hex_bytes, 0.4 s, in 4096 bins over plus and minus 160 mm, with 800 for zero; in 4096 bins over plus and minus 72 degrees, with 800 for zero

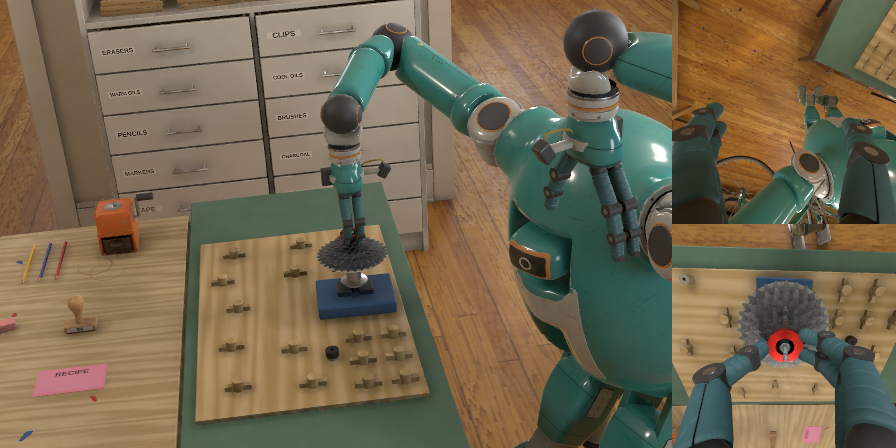R -41 921 1699, 0 100 -2, 17 -2 -98, 30, tips 0 -24 145, 12 24 146, -12 23 146. L 269 622 1127, 0 100 0, -42 0 91, 126, tips 0 75 145, 12 -74 147, -12 -74 147. Base. Camera 1092, -3 47 88, 100 7 0

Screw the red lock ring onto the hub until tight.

80E8087FF7FF7EDD89E07800800800800800800800800800800800800800800800000800800800800800800800800800800800800
